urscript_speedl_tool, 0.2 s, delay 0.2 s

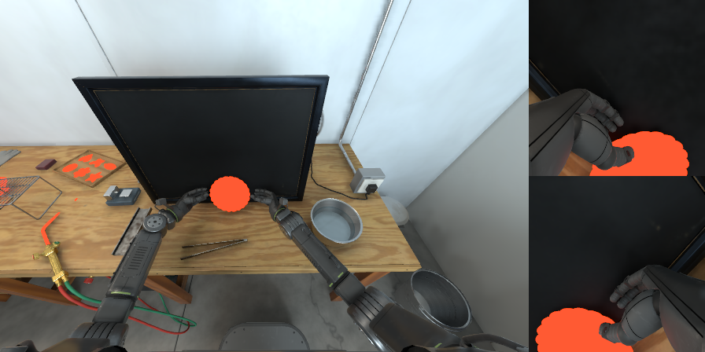R -35 562 443, -93 0 38, 35 38 86, 30, tips 13 18 104, 18 60 105, 3 60 105, -11 61 102, -23 63 92. L -236 552 441, 90 -1 44, 40 -39 -83, 29, tips 12 -19 104, 17 -60 105, 3 -61 105, -10 -62 102, -23 -63 92. Base. Head 0 46. Camera 1430, 0 72 70, 100 0 0

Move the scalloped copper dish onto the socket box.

speedl(in_tool([-0.007, 0.004, 0.019, -0.04, 0.02, -0.01]), a=5) # right
rq_move(163) # right
set_thumb([0.000, 0.000, 0.000]) # right
set_index([0.000, 0.000, 0.000]) # right
set_middle([0.000, 0.000, 0.000]) # right
set_ring([0.000, 0.000, 0.000]) # right
set_little([0.000, 0.000, 0.000]) # right
speedl(in_tool([-0.019, -0.007, 0.012, -0.05, 0.00, 0.03]), a=5) # left
rq_move(162) # left
set_thumb([0.000, 0.000, 0.000]) # left
set_index([0.000, 0.000, 0.000]) # left
set_middle([0.000, 0.000, 0.000]) # left
set_ring([0.000, 0.000, 0.000]) # left
set_little([0.000, 0.000, 0.000]) # left
set_base([0.000, 0.000, 0.00])
set_head([0.00, 0.00])
